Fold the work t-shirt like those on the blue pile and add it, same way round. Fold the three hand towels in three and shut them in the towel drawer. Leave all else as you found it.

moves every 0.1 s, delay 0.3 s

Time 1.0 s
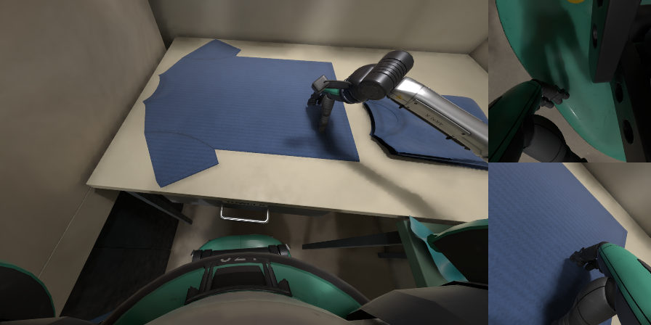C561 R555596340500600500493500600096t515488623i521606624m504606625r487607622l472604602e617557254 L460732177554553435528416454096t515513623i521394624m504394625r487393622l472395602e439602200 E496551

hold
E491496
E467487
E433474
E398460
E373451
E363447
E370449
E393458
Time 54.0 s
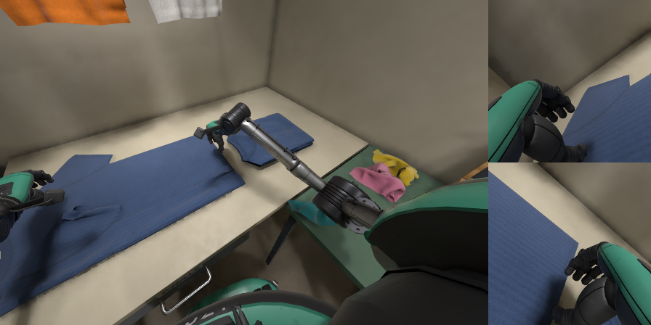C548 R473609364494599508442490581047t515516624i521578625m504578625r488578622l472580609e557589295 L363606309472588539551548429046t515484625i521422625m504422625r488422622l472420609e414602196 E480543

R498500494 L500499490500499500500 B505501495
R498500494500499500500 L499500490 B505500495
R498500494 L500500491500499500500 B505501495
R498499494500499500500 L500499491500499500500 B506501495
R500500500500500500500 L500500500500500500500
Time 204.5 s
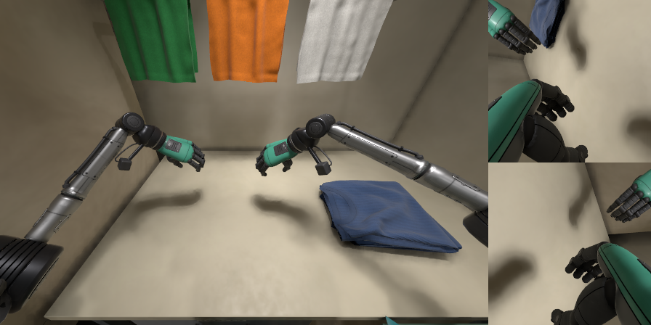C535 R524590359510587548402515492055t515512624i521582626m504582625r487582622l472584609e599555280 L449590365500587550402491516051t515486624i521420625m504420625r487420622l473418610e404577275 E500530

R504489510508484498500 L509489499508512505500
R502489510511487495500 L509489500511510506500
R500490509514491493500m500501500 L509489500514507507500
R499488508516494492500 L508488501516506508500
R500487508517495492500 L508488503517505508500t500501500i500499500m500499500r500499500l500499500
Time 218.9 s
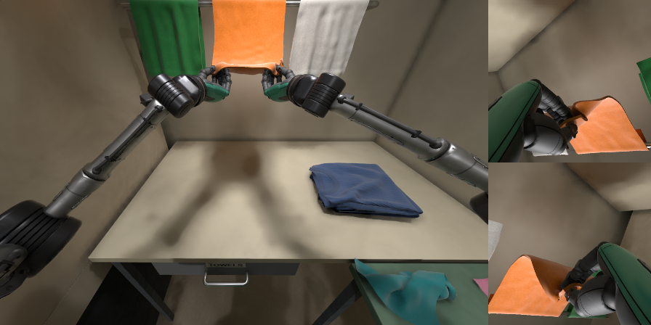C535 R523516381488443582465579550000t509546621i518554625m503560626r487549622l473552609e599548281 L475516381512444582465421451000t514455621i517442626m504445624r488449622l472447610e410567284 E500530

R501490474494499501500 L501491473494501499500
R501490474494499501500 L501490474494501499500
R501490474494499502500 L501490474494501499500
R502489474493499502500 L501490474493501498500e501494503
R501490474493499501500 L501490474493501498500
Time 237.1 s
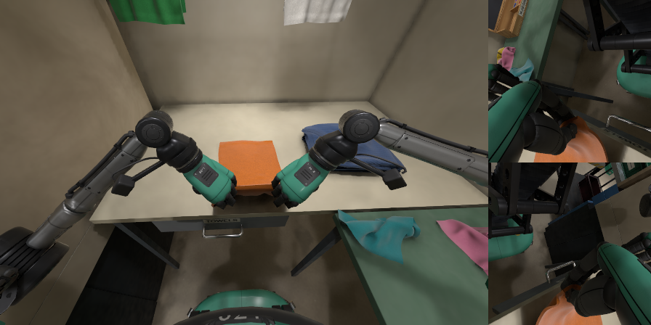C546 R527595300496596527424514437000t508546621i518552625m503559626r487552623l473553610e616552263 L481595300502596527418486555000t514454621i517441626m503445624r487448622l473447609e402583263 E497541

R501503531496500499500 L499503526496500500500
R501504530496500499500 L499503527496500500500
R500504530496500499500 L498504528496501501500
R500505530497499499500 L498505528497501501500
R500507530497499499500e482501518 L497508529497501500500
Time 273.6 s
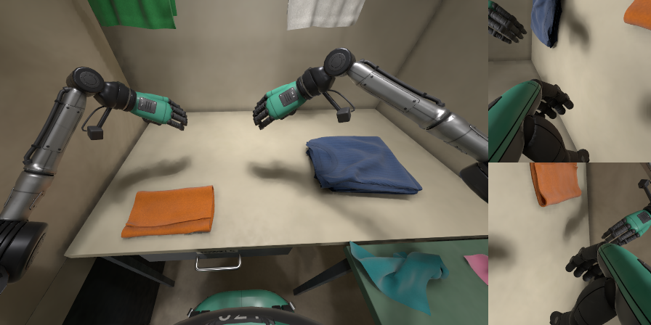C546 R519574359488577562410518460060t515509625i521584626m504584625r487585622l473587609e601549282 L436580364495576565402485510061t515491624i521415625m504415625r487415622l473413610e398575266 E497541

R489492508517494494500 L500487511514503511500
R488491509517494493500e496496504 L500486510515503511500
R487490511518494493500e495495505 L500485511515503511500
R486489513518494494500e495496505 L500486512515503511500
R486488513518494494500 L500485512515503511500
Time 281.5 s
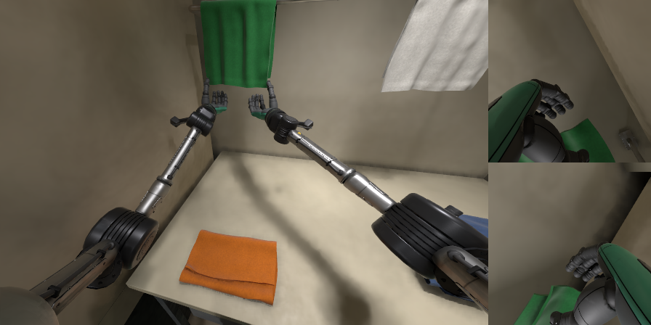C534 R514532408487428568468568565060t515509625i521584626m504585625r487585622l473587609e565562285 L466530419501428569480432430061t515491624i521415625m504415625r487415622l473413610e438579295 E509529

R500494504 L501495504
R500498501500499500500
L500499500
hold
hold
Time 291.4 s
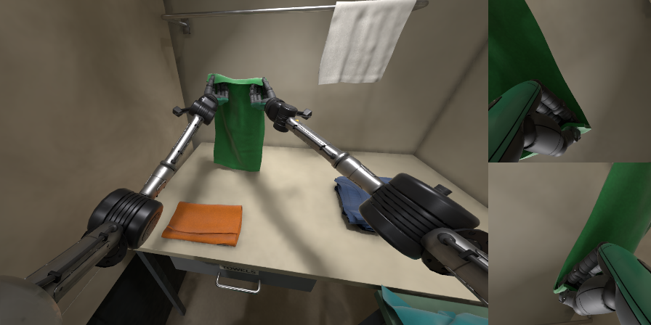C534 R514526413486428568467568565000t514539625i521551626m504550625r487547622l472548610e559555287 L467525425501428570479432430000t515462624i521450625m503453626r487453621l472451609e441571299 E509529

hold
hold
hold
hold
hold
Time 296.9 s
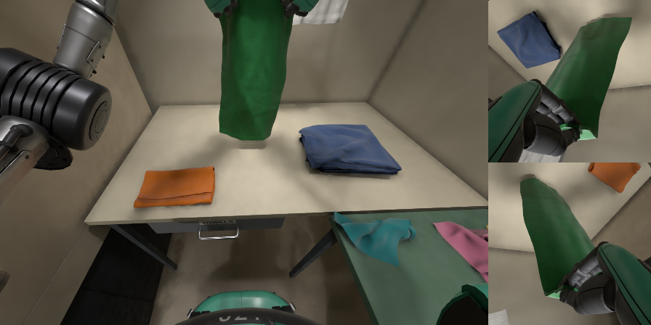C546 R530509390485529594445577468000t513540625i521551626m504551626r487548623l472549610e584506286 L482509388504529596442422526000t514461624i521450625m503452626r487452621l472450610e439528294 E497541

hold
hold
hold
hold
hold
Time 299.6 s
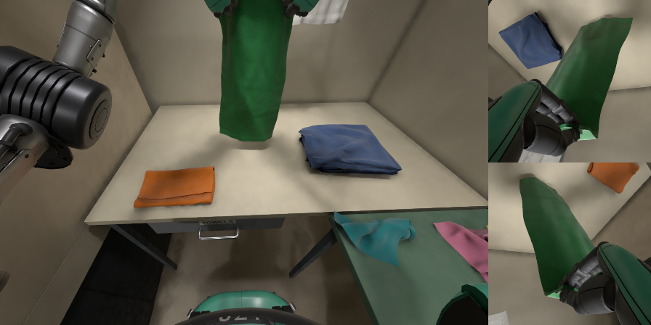C546 R530509390485529594446577467000t513540625i521551626m504551626r487548623l472549610e584506286 L482510388504529595442423527000t514461624i521450625m503452626r487452621l472450610e439528294 E497541

R501517482493501502500e515502493 L500517483494499498500e486513501
R502520476492501503500e518503491 L501519476492499497500e479512498
R502521472492501503500e521504489 L501520471492499496500e473512497
R502520470492501503500 L501520469492498496500e473512496
R501518469492502503500 L501519469493498496500e477514496
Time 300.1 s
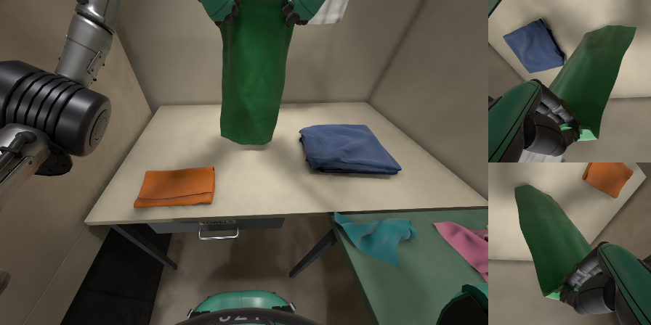C546 R530515385486535592444574463000t513540625i521551626m504551626r487548623l472549610e587507285 L482515383504535594441425531000t514461624i521450625m503452626r487452621l472450610e437531294 E497541

R502518469492502502500 L501518469493499496500
R502518469493502502500 L501518469493499496500
R502518469493502503500 L500518470492498497500
R502519470491502503500 L500519470491498497500
R502520470490502503500 L501519470491497496500
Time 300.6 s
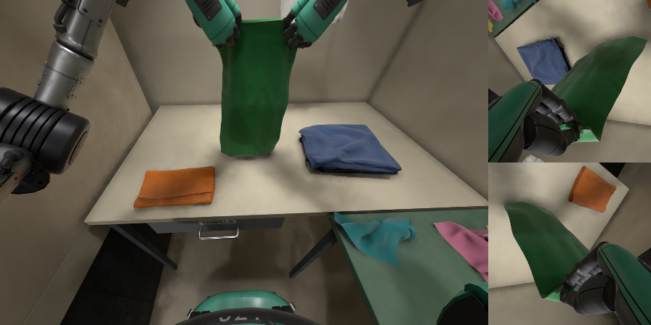C546 R531525370487546588440567456000t513540625i521551626m504551626r487549623l472549610e598509278 L483525367504546589435433537000t514461624i521450625m503452626r487452621l472450610e425538293 E497541

R502521471490503503500e513506489 L501520471491497496500l502503499
R502521472490503502500e513504487 L500520472491497497500
R502521472490503502500 L500520472490497497500e486511493
R502521472491503503500 L500521472490497496500e484509492
R502522472490503503500 L500522472491497496500e486512492
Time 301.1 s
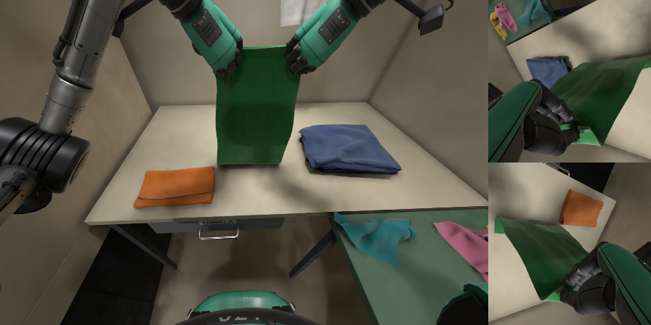C546 R532535354488558581435557450000t513540625i521551626m504551626r487549623l472550610e606514272 L484535352503558582430443543000t514461624i521450625m502452626r487452621l472449610e420547291 E497541

R502523473490503502500 L500523472491497496500
R503524473490503502500r502493496 L500524473490497496500
R503524474490503503500 L500523474490497496500
R502525475490504503500 L500524475490496497500
R502525476490504502500l500499499 L500524475490496498500r501502500
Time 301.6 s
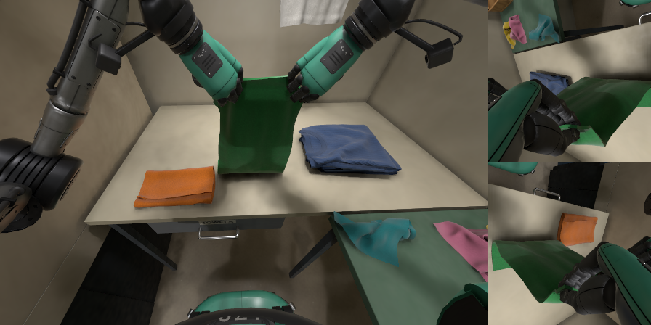C546 R532547340490570571431546444000t513540625i521551626m504551626r486550623l472550610e611517267 L485547337503569572425454548000t514461624i521450625m502452626r487452622l472449610e414554287 E497541

R503525476490504501500l501498499 L500524476491497498500
R503526476490503501500 L499525476491497497500
R502527476490503501500 L499526477490496497500
R502528478490504501500r501494497e506506491 L500527478490496498500l501504498
R503529480490504501500 L500528480490496498500
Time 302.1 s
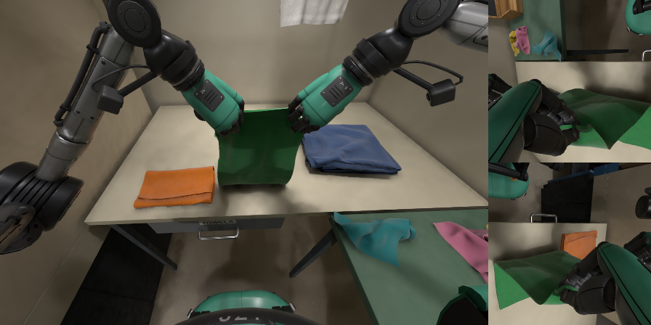C546 R533560327491580559427535442000t513540625i521551626m504551626r487549622l473550610e616522263 L486560324502580560421464550000t513461624i521450625m502452626r487451623l472448610e411563283 E497541

R503530483489504501500 L499530482490496498500
R502533486488503500500 L498532486489497498500
R502535489488503499500 L498534490489498499500
R502536492489502499500 L498535493488498500500
R503535495489501499500 L499534495489498500500
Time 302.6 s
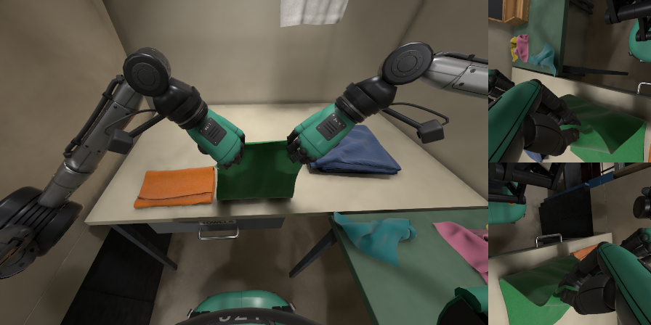C546 R533575316493589545423524440000t513540625i521551626m504551626r487550623l473550610e618526260 L486575313502589546418475551000t513461624i521450625m502452626r487451623l472448610e408572277 E497541

R503529497491501499500 L499528497491499500500
R502521498493501499500 L498520499493499499500
R502511499 L498511499
R502504500
hold
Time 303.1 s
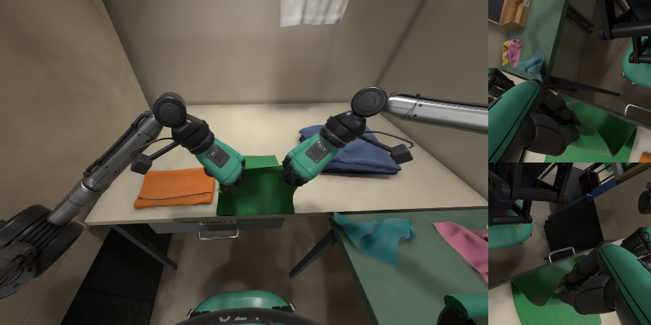C546 R534591312496596529423515438000t513540625i521551626m504551626r486550623l473551610e617530263 L486591309501596529417484554000t513461624i521450625m502452626r487451623l472448610e408579271 E497541

hold
hold
hold
hold
R502493504502501501500e501496498 L498492505502499500500
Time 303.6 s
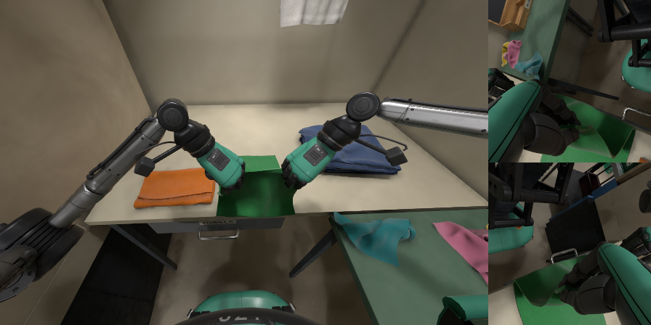C546 R534593312496596527423514437000t513540625i521551626m504551626r486550623l473550610e616531265 L487593309502596527417486554000t513461624i521450625m502452626r487451623l472448610e408580270 E497541

R502484509505501501500e502494497 L498483509505499500500
R501474514508500501500e501492496 L498474514508500500500
R501469518509500501500e500493498 L498469518510500500500
R501465521511500501500e500492498 L498465521511500499500
R501465522511500501500e499491499 L499464523512500499500
R501465523512499501500e498490500 L499464524512501500500
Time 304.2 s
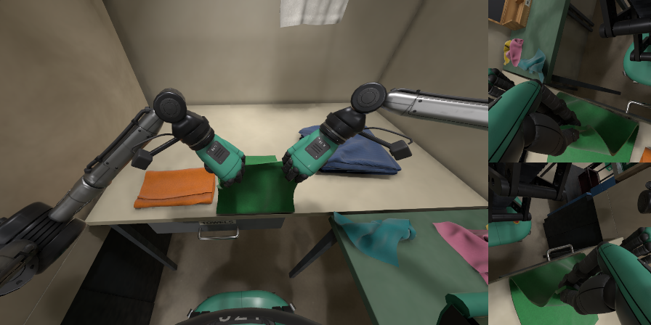C546 R534587315495594533424517438000t513540625i521551626m504551626r487550623l473550610e616529264 L486587312501595532418483554000t513461624i521450625m502452626r487451623l472448610e408577273 E497541

R501466524512498500500 L498466524512501501500
R500467525512497499500 L498466525512502501500
R500468526512497499500l500498499 L499467526512503502500
R501468527512497499500 L499468527512503502500
R502469528512497499500 L499468528513503503500
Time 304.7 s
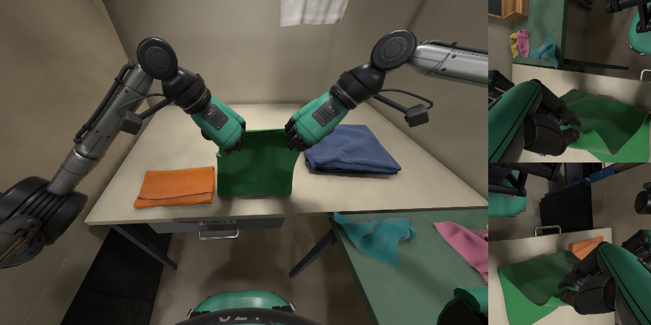C546 R533569327492586550425528440000t513540625i521551626m504551626r487549622l473550610e615524265 L486570324502586550419472552000t513461624i521450625m502452626r487452622l472449610e411568281 E497541

R501470528512497498500e492489507 L499469528513503503500
R501470528512497498500e491488507 L499470528512503502500
R501470529512497498500e491489507 L499470529512504502500
R501471530512497499500e491492508 L498470530512504503500
R500471530513497499500e491493508 L499471530512504503500
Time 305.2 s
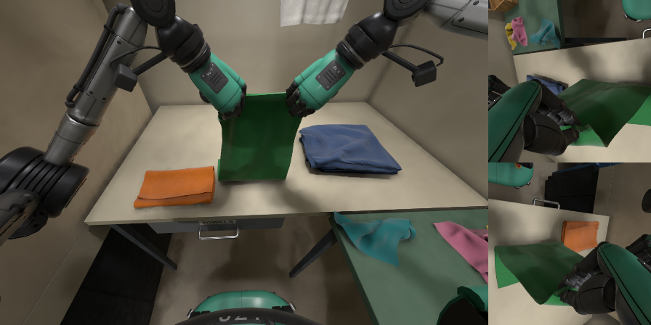C546 R533553341491575566430542443000t513540625i521551626m504551626r487548622l473549609e611519268 L486553339501574567424457549000t513460624i521450625m502451626r487452622l473450609e415557287 E497541

R500471530513496498500e488491510 L499471530512503502500
R499471530512497498500e486490511 L498471530512503503500
R499471529511497498500e486490510 L498470529512503503500
R499471528510498497500 L498470529511502504500
R499471528510498497500 L499470529510502504500
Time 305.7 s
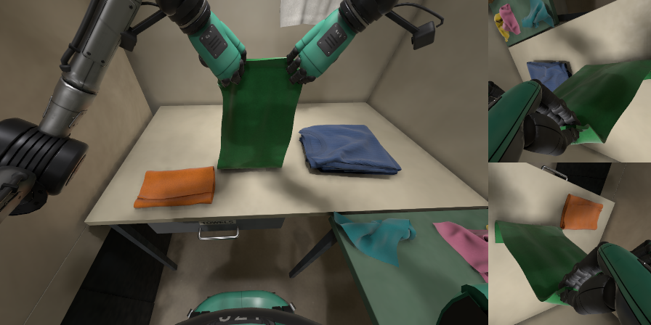C546 R533538357488560579434555449000t513540625i521551626m504551626r487547622l474548609e606515273 L486539354503560580429445545000t513460624i521450625m502451626r488453622l473451609e419547291 E497541

R499471529511498497500 L499470530510502504500
R499473531511498497500 L498471531511503504500
R499476532510498497500 L498474532511503504500
R498478534510498497500e477492512 L498477534510503504500
R498482536510498497500 L498481537509502504500
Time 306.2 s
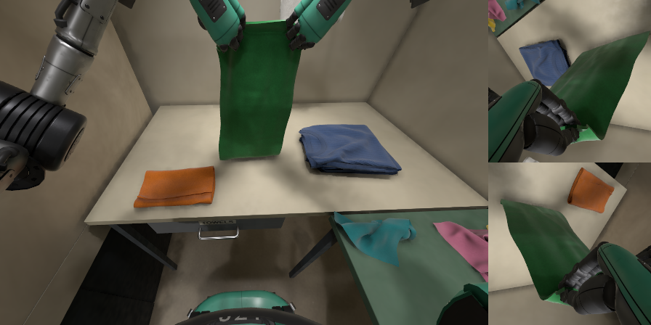C546 R532523372487545588440567456000t513540625i521551626m504551626r487546621l474548609e597510279 L485524370503546589435433537000t513460624i521450625m502451626r488453622l474451609e426535293 E497541

R498485537509499497500 L498484538509501503500
R499491531506499498500 L499489532507501503500
R499494523504500499500 L499493523505501502500
R500497511503500499500 L500496512
R500498503 L500497504
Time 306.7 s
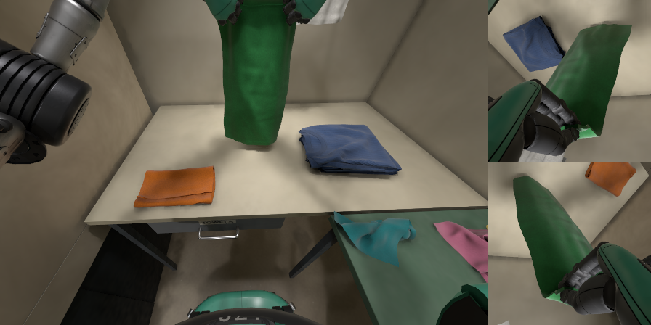C546 R531512391485531594445576466000t513540625i521551626m504551626r488545621l473548609e584507286 L484513388504532595441424528000t513460624i521450625m502451626r488453622l473452609e435524293 E497541

hold
L500499499501500500500
hold
hold
hold
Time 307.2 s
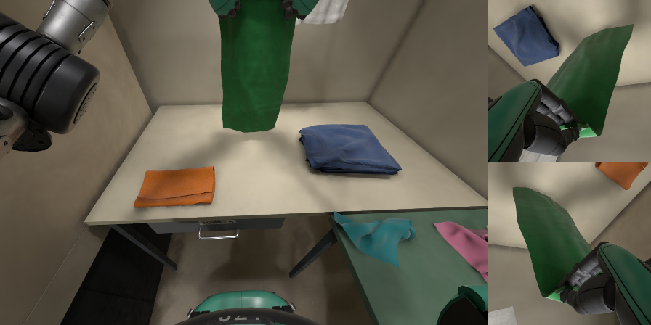C546 R531511397485528595446578469000t513540625i521551626m504551626r488545620l473548609e579507289 L484511394505528596443422526000t513460624i521450625m502451626r488453622l473452609e440520293 E497541

hold
hold
hold
hold
hold
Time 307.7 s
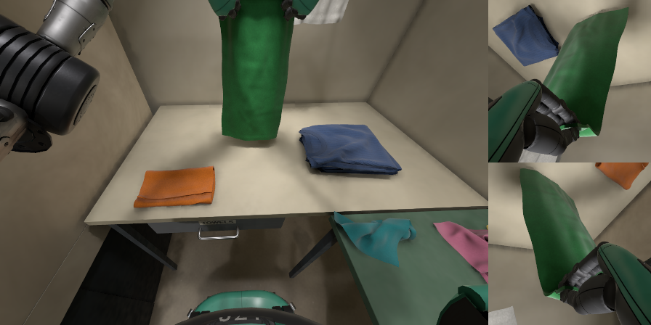C546 R531511397485528595446578469000t513540625i521551626m504551626r488545620l473548609e579507289 L484511394505528596443422525000t513460624i521450625m502451626r488453622l473452609e440520293 E497541

hold
hold
hold
hold
hold
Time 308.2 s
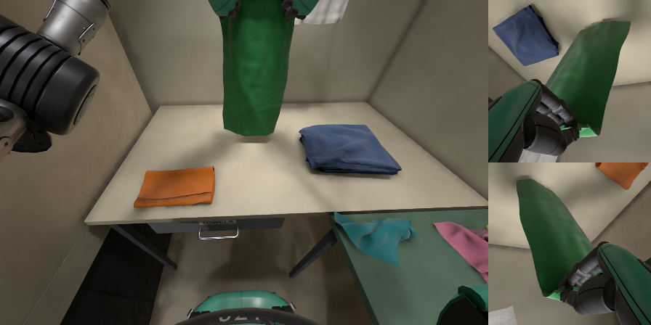C546 R531511397485528595446578469000t513540625i521551626m504551626r488545620l473548609e579507289 L484511394505528596443422525000t513460624i521450625m502451626r488453622l473452609e440520293 E497541

hold
hold
hold
hold
hold
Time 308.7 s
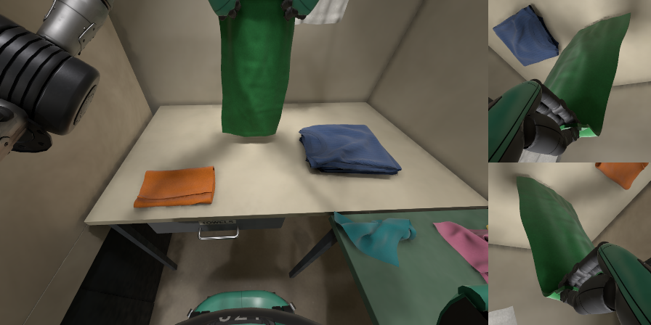C546 R531511397485528595446578469000t513540625i521551626m504551626r488545620l473548609e579507289 L484511394505528596443422525000t513460624i521450625m502451626r488453622l473452609e440520293 E497541

hold
hold
hold
hold
hold
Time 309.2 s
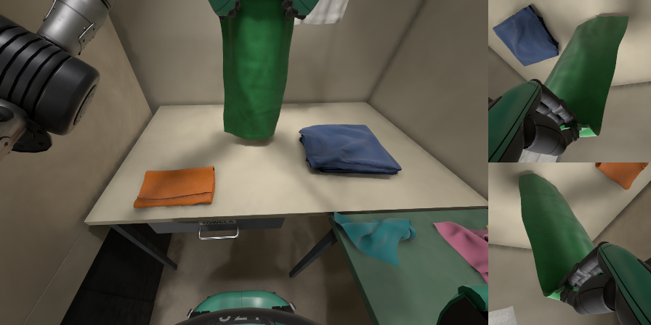C546 R531511397485528595446578469000t513540625i521551626m504551626r488545620l473548609e579507289 L484511394505528596443422525000t513460624i521450625m502451626r488453622l473452609e440520293 E497541

hold
hold
hold
R500504498499500501500 L500504498499499500500
R500510496497501501500 L500510496497499499500
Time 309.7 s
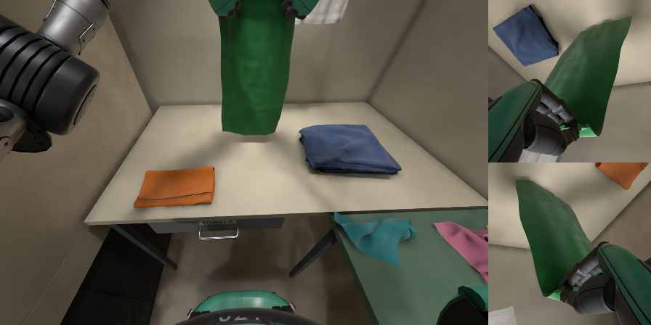C546 R531511397485528595446578469000t513540625i521551626m504551626r488545620l473548609e579507289 L484511394505528596443422525000t513460624i521450625m502451626r488453622l473452609e440520293 E497541

R500516493494501502500 L500516493495499498500
R500520490493501502500 L500520490493499497500
R501521487492501503500e513504495 L500521487492499496500
R501520484492501503500 L501520484492499496500
R501517482492501503500 L501518482493499497500
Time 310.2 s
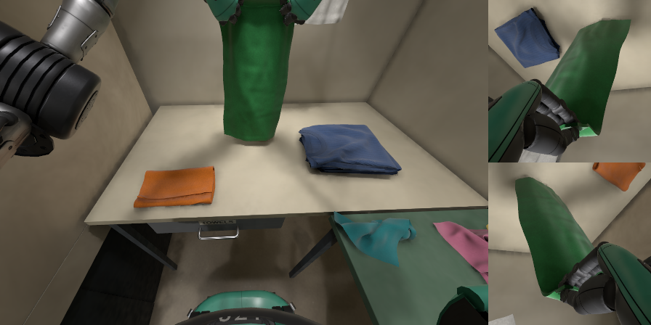C546 R531515396486531594445576466000t513540625i521551626m504551626r488545620l473548609e580508289 L484515393504531595442424528000t513460624i521450625m502451626r488453622l473452609e438523293 E497541

R501517480493502502500 L501517481493498497500
R501517480493502502500 L500517481493498497500
R501517481493501502500 L500517481493498496500
R501518482492501503500 L500517481493498497500
R501518482492502502500 L501518481493498497500
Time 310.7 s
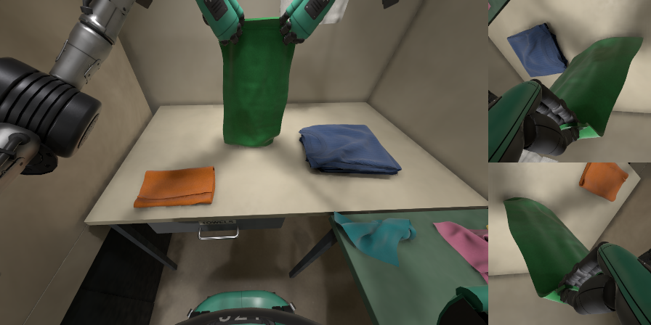C546 R531525387486543589441569458000t513540625i521551626m504551626r488545620l473548609e588511286 L484525385504543590437431535000t513460624i521450625m502451626r488453622l473452609e433531294 E497541

R501518481492502502500 L500518482493498497500
R501517482493502502500e511503493 L500518482493498497500
R502517482493502502500e511503493 L500517482492498498500
R502518482493502502500e510503494 L501518482492498498500
R502518482492502502500 L501518482493498497500
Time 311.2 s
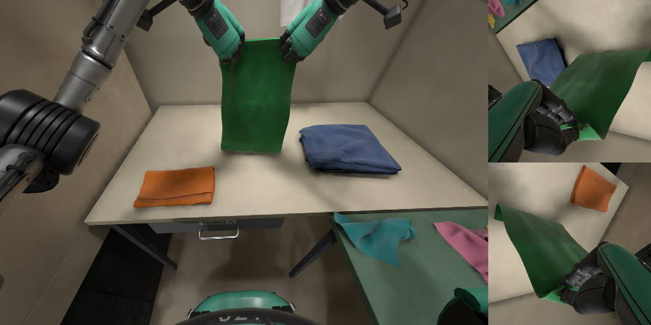C546 R532535377488554583437561452000t513540625i521551626m504551626r488545621l473548609e594514283 L485535375503553585432439541000t513460624i521450625m502452626r488453622l473451609e428540293 E497541

R502518482492502502500 L500518482493498497500
R502519482493503502500 L499518482493498497500
R502519483493503502500 L500518482493498497500
R502518483493502502500 L500518482493498497500
R502517483493502502500 L500517483493498497500
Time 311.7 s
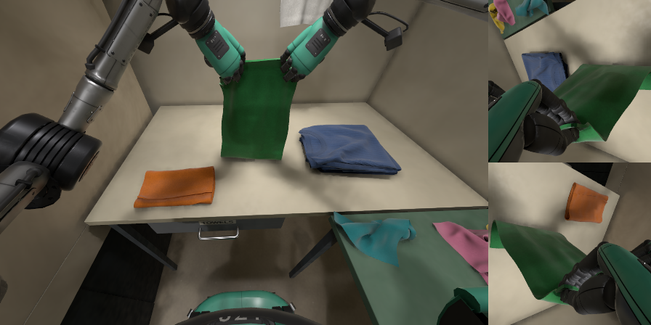C546 R532545368488563576434552447000t513540625i521551626m504552626r487546621l473549609e599516280 L485545365503563578428447545000t513460624i521450625m502452626r488453622l472451609e424547292 E497541

R502515486494502501500 L499514486494498498500
R502511490495502501500 L499510490495498498500
R502505495497501501500 L499505495
hold
L499500500500500500500
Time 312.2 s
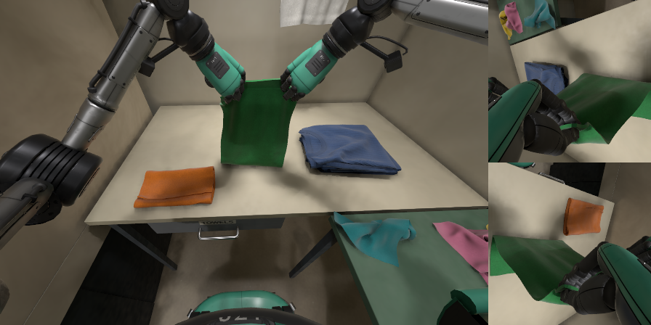C546 R533554359490571569430545444000t513541625i521551626m504552626r487547621l473549609e604520277 L486554356503571570425456549000t513460624i521450625m502452626r487452622l472450609e421555290 E497541

hold
hold
hold
hold
hold
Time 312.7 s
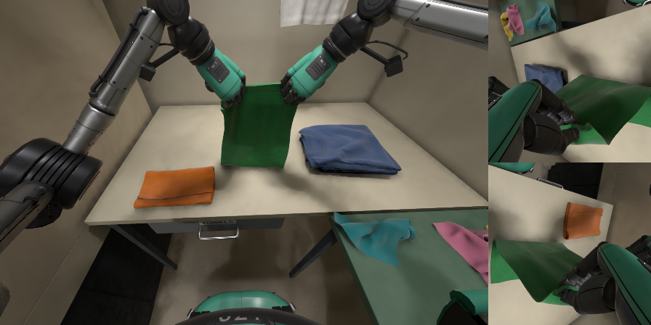C546 R533556357489573567430543443000t513541625i521551626m504552626r487547621l473549609e604520277 L486556355503573568424457549000t513460624i521450625m502452626r487452622l472450609e421556289 E497541

hold
hold
hold
hold
hold
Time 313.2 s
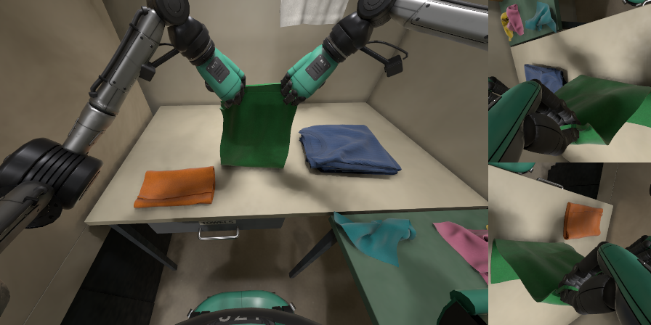C546 R533556357489573567430543443000t513541625i521551626m504552626r487547621l473549609e604520277 L486556355503573568424457549000t513460624i521450625m502452626r487452622l472450609e421556289 E497541

hold
hold
hold
hold
hold
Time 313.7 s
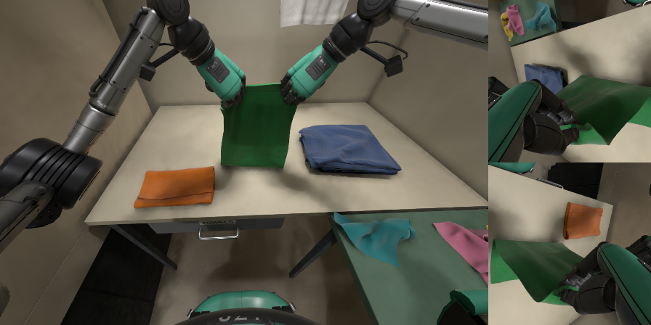C546 R533556357489573567430543443000t513541625i521551626m504552626r487547621l473549609e604520277 L486556355503573568424457549000t513460624i521450625m502452626r487452622l472450609e421556289 E497541

hold
hold
hold
hold
hold
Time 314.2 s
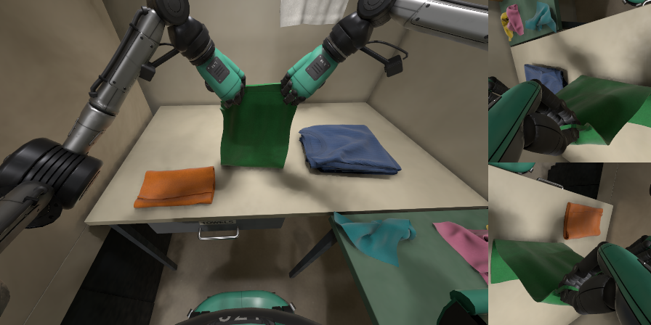C546 R533556357489573567430543443000t513540625i521551626m504552626r487547621l473549609e604520277 L486556355503573568424457549000t513460624i521450625m502452626r487452622l472450609e421556289 E497541

hold
hold
hold
hold
R502502496499501500500 L499502496499499499500
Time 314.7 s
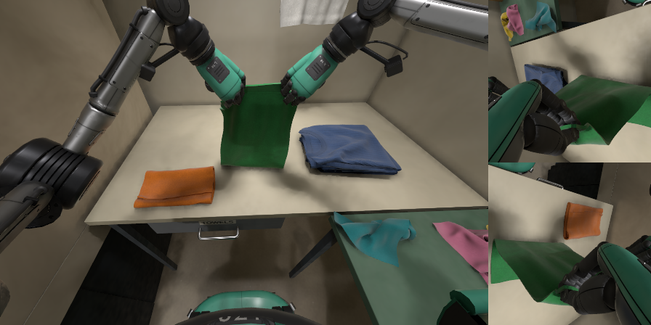C546 R533556357489573567430543443000t513540625i521551626m504552626r487547621l473549609e604520277 L486556355503573568424457549000t513460624i521450625m502452626r487452622l472450609e421556289 E497541

R502505490498501501500 L499504491498499499500
R502508484497502501500e508499491 L499507485497498499500
R502510480496502501500e509500490 L500509480496498499500
R502511477495502501500 L500511477495498498500e490510493
R503512477494502501500 L500512477494498498500
R503512477494502501500 L500512478494498498500
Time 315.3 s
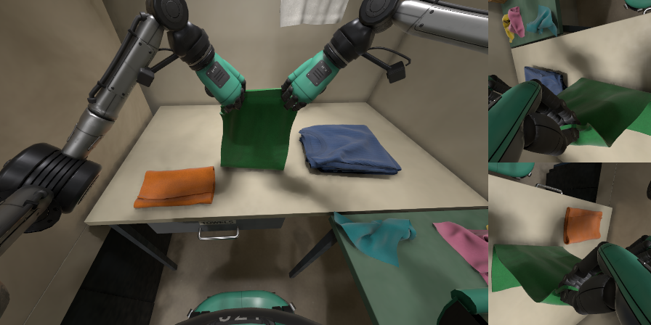C546 R533558352490575565429540443000t513541625i521551626m504552626r487547621l473549609e606520275 L486558350502575566423459549000t513460624i521450625m502452626r487452622l472450609e420558288 E497541

R503512478494502501500 L500512478494498498500
R503512478494502501500 L500512477494498498500
R502512479494503501500 L500513477494498499500
R502513479494503501500 L500512477495498499500
R503513479494502500500 L499512477495498499500
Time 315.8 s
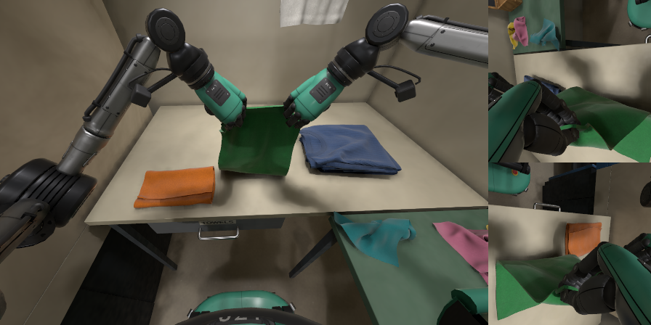C546 R534564340491581558427534441000t513541625i521551626m504552626r487547622l473549609e611523270 L487565338503581559421466551000t513460624i521450625m502451626r487452622l472450609e416563285 E497541

R503513479494501500500 L499512477494498499500
R503512480495502500500 L500512477494498499500
R503513481495502500500 L500513477495498499500
R503513481494502500500e506501490 L500513477495498499500
R502513481494502501500e505503492 L500512478494498499500
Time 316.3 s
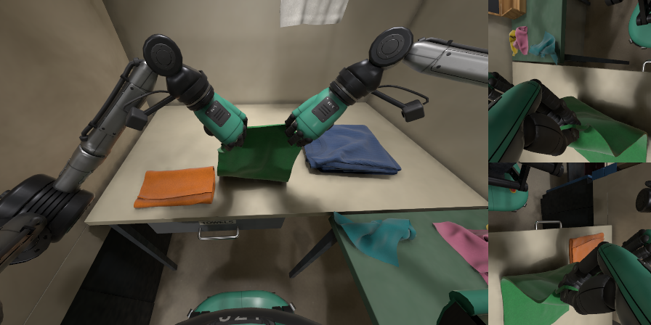C546 R534571329492586550425528440000t513541625i521551626m504552626r487548622l473550610e615526266 L488571326502586551419471552000t513460624i521450625m502451626r487452622l472449610e413569281 E497541

R502512483495502501500e505505492 L500512479494498499500l501503499
R503510486496502500500 L500509482496498499500
R503508490496502500500 L499508487497498499500
R502504495 L499504493
hold
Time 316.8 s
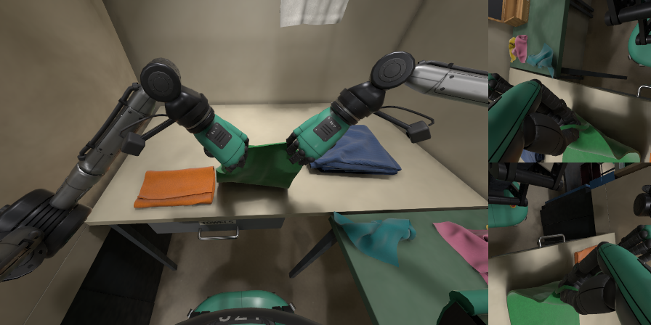C546 R535578319493590543424523439000t512541625i521551626m504552626r487548622l473550610e617528262 L488578314502590543418477552000t513460624i521450625m502451626r487452623l472449610e411574277 E497541

hold
hold
R502500501
hold
hold
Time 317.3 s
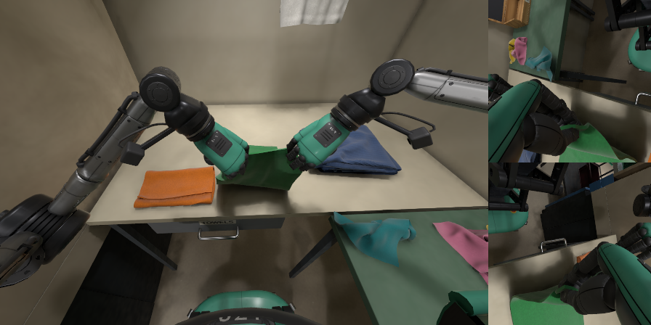C546 R535579316493591540424521439000t512541625i521551626m504552626r487548622l473550610e618528261 L488579311501591541417478552000t513460624i521450625m502451626r487451623l472449610e410576275 E497541

hold
hold
R502500501 L499500497
R502501499 L500500494
R502501497 L501501490499500499500
R502502496499501500500 L501502487
